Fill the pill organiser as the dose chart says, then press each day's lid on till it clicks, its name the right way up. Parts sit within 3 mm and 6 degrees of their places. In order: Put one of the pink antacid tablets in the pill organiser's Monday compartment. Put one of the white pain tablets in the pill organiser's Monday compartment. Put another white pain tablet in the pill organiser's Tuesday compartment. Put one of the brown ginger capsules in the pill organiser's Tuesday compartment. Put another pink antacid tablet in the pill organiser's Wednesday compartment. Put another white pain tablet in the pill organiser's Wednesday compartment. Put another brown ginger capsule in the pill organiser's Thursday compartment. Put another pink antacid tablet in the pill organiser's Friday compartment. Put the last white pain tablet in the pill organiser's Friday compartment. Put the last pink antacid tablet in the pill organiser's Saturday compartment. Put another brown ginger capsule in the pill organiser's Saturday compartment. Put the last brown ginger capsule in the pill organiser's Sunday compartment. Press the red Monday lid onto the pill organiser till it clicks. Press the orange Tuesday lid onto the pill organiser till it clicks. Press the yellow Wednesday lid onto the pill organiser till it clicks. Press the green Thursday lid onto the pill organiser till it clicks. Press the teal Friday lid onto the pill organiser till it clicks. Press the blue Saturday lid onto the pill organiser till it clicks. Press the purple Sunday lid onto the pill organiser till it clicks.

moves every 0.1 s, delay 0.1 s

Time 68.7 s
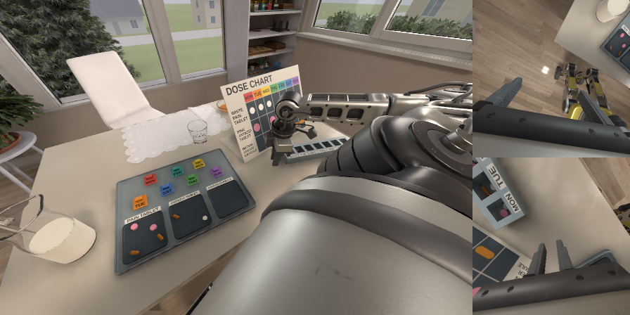C545 R532605343500600501497501400021e596536314 L409534198500600500568500573110e435490132 E452546

R454500474499507500500
R454500474500507501500
R454500474500507501500
R454500474500507500500
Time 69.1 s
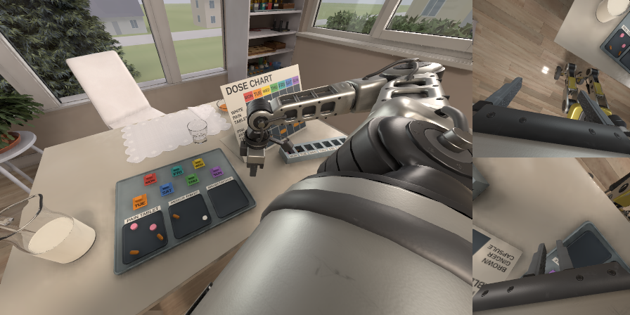C545 R511604331500600501487501401021e580530331 L409533198500600500568500573110e435490132 E452546

R454500474500507500500e443485532
R454500474499507501500e441485526
R454500474499507501500e438490519
R454501473500507500500e437493514
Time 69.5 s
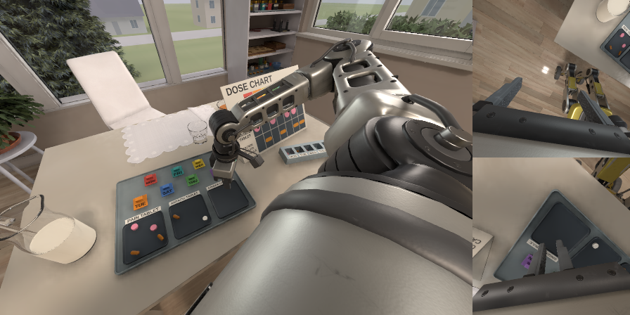C545 R490605320500600500476500403021e553525343 L409534198500600500568500573110e435490132 E452546

R454500474500507500500
R454501474500507501500
R455503474500507501500
R457505475500507500500
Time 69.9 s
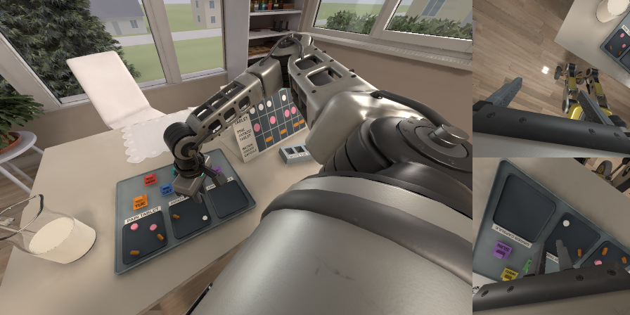C545 R469606309500600500466501406021e526525345 L409534198500600500568500573110e435490132 E452546

R460508477500506500500e450504488
R469511482500504501500e465506490
R483514491e480508493
R494513497e492508497
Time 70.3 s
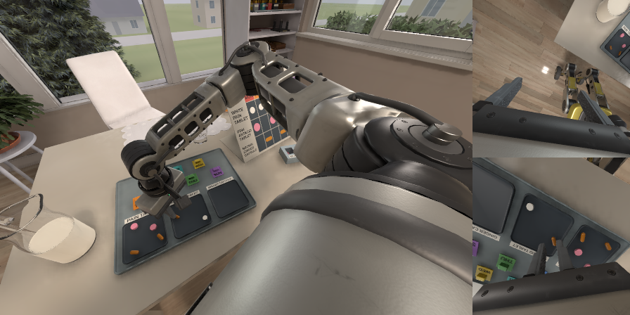C545 R456610301500600501460501408021e509528341 L409533198500600500568500573110e435490132 E452546

R498508499
R499503500
R500501500
hold
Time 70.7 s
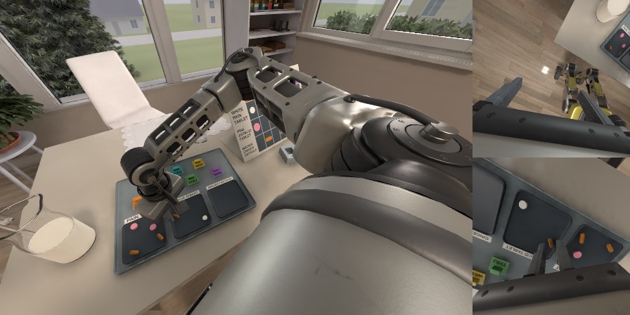C545 R455612301500600501460501408021e508529341 L409533198500600500568500573110e435490132 E452546

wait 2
R501503501499499500500
R501506501499498500500
R500508501
R500507500500499500497
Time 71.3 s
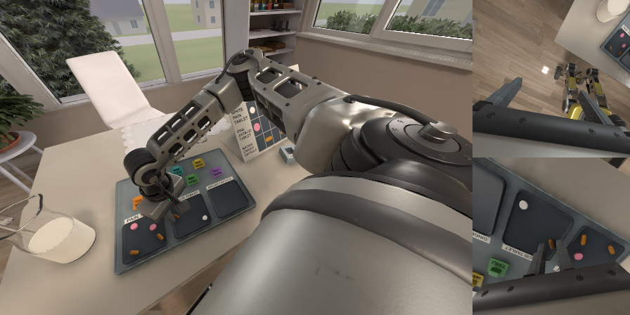C545 R456614301500600500462500408021e509531341 L409533198500600500568500573110e435490132 E452546

R500505500
R500503500500500500497
hold
R500500500500500500497
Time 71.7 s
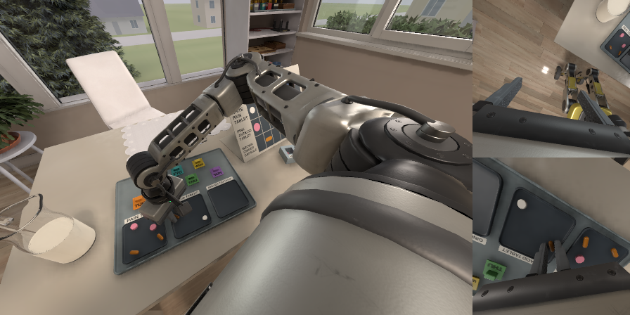C545 R456616301500600500462500407015e508531341 L409533198500600500568500573110e435490132 E452546

hold
R500500500500500500497
hold
R500501500500500500497
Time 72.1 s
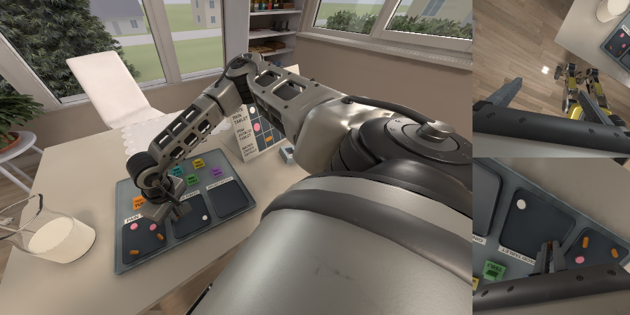C545 R456616301500600500462500407009e509531341 L409533198500600500568500573110e435490132 E452546

hold
hold
R502492501500500499500
R507482503501499499500
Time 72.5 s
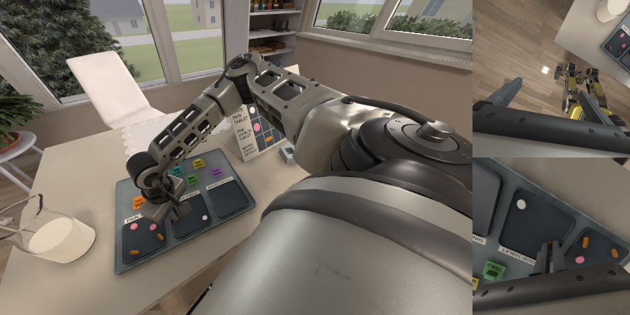C545 R456616301500600500462500407008e509531341 L409533198500600500568500573110e435490132 E452546

R520477510501497500500
R533477517500495500500
R542482521500494500500
R546489522500494500500e556490508
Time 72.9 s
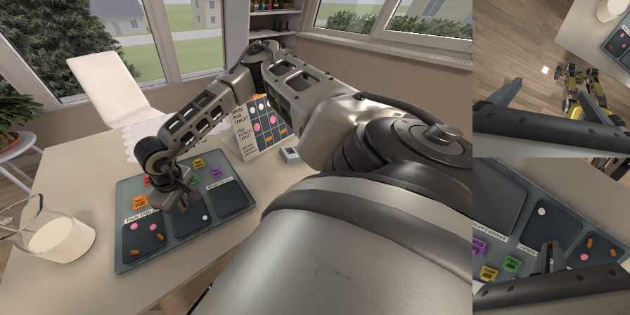C545 R467606306500600500467500405008e525525345 L409533198500600500568500573110e435490132 E452546

R548494523500494499500
R548496524500494499500
R548498524500494499500
R547500524500494500500
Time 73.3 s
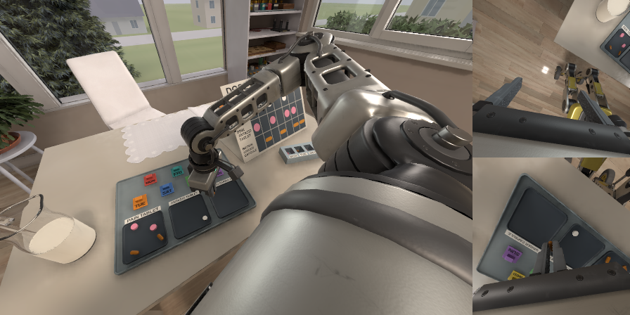C545 R488604316500600500476500403008e554525343 L409534198500600500568500573110e435490132 E452546

R548501524500494500500
R547500523500494500500
R548500523500494499500
R548500524500494499500
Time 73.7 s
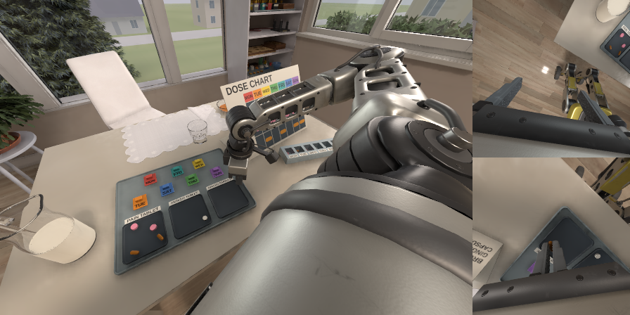C545 R509604326500600500486500401008e582531330 L409534198500600500568500573110e435490132 E452546

R548500525500494499500
R548500524500494499500
R548501524501493500500
R547501525501493500500e524508462
